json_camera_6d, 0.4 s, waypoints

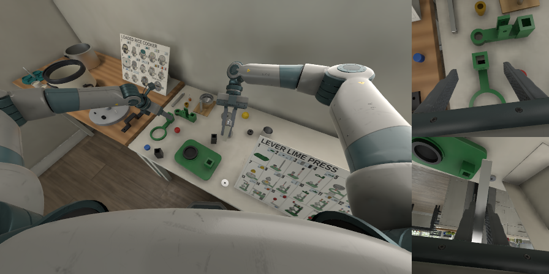R 90 -17 611, -16 98 13, 98 18 -12, 19. L -247 -133 804, 23 14 96, 86 43 -27, 93. Base. Camera 703, 0 -53 -85
{"right": {"position": [0.090, -0.017, 0.611], "rotation": [0.145, -0.110, 0.983, 0.976, 0.180, -0.124], "gripper": 0.019}, "left": {"position": [-0.247, -0.133, 0.804], "rotation": [0.452, -0.892, 0.024, 0.863, 0.430, -0.266], "gripper": 0.093}, "base": [0.000, 0.000, 0.000]}

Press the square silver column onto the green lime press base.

{"right": {"position": [0.024, 0.051, 0.589], "rotation": [0.191, 0.249, 0.950, 0.847, 0.447, -0.287], "gripper": 0.000}, "left": {"position": [-0.247, -0.133, 0.804], "rotation": [0.452, -0.892, 0.025, 0.863, 0.430, -0.266], "gripper": 0.093}, "base": [0.000, 0.000, 0.000]}
